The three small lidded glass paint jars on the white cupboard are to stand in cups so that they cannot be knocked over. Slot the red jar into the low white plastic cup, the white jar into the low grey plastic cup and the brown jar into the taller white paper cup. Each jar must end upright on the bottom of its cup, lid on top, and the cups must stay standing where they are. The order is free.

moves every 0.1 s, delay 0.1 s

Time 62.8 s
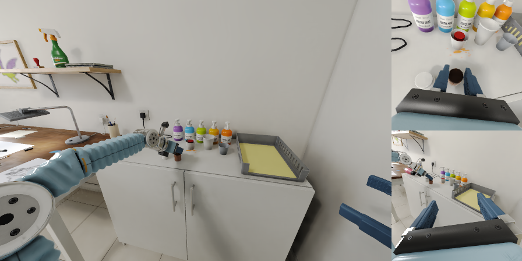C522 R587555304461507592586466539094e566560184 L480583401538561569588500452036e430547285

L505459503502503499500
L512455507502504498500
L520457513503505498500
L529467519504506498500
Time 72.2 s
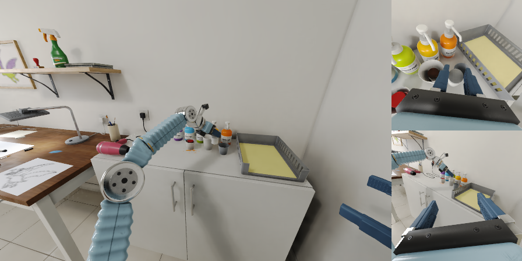C522 R587555304461507592586466539094e565560184 L532568415564558551562500422036e455563322

L499498500
hold
L501499500
L510499501
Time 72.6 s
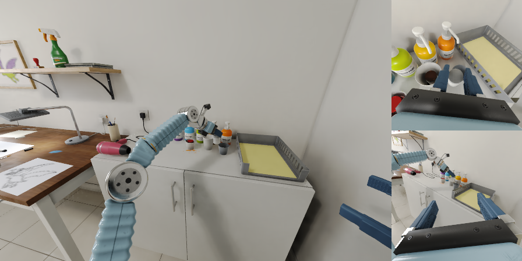C522 R587555304461507592586466539094e566560184 L533567415565557551562500421036e456564323

L520499502500502500500
L523501503
L521504503501502499500
L514510502500501500500e508509507
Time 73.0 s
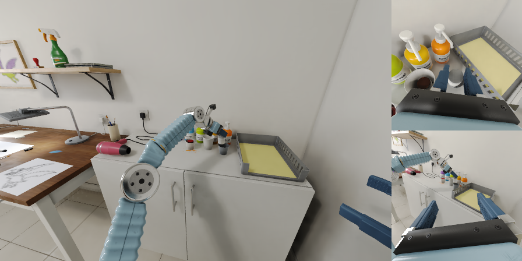C522 R587555304461507592586466539094e565560184 L541568416566557549560500420036e463567325

L507517501499500502500
L502520500498500503500
L501521500498500503500
L500517500498500502500
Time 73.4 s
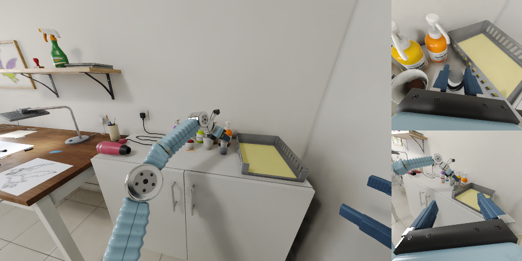C522 R587555304461507592586466539094e565560184 L544577417564560548559500420036e465570327

L500512500
L499507499499500501500
L499505499499500501510
hold
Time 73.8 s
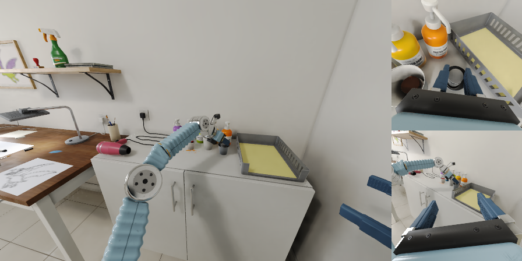C522 R587555304461507592586466539094e566560184 L544582418563562547559500420036e464570328

hold
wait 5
L499499499
hold
hold
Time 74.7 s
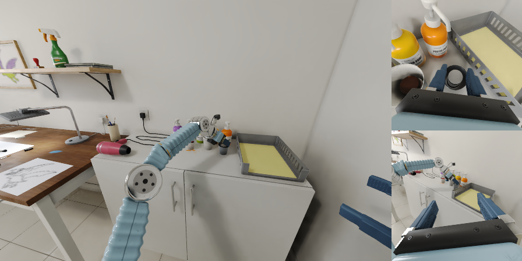C522 R587555304461507592586466539094e566560184 L544582417563562546559500420046e464570328

hold
L499488499501500500540
L498477499501500499540
L498465497503500496540
L497458495504500494535
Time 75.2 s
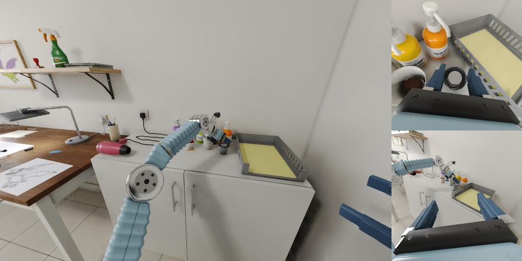C522 R587555304461507592586466539094e565560184 L544577417564561547559500420067e466570327

L493453488504500494500
L490458482
L484471472498500503500
L481487465495500507500
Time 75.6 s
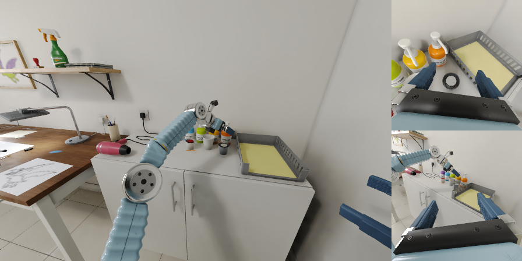C522 R587555304461507592586466539094e566560184 L541559412567556549560500420094e464564322

L479496462496500506500e467479477
L480501465
L484502472
L489502480
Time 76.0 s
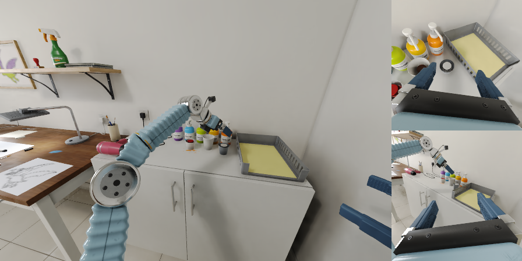C522 R587555304461507592586466539094e566560184 L534558399563562547560500420094e453557314

L495501489
hold
hold
hold
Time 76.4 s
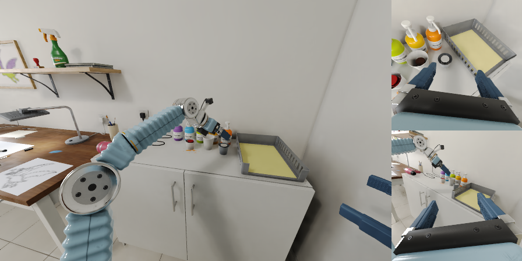C522 R587555304461507592586466539094e566560185 L531559393563562547560500420094e448553309

hold
hold
hold
hold
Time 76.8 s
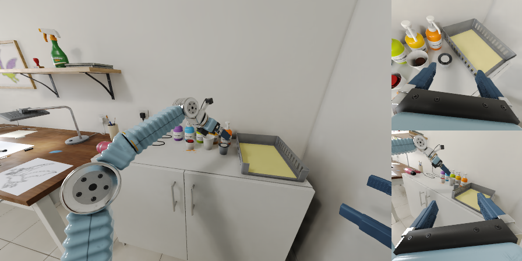C522 R587555304461507592586466539094e566560184 L531559393563562547560500420094e448554309

hold
hold
hold
hold
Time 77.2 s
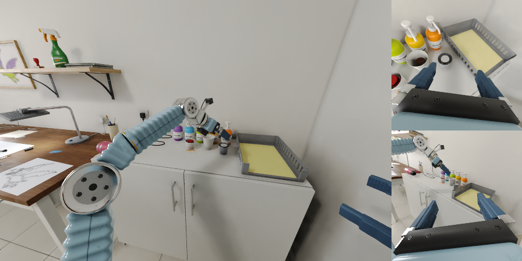C522 R587555304461507592586466539094e566560184 L531559393563562547560500420094e448554309

done
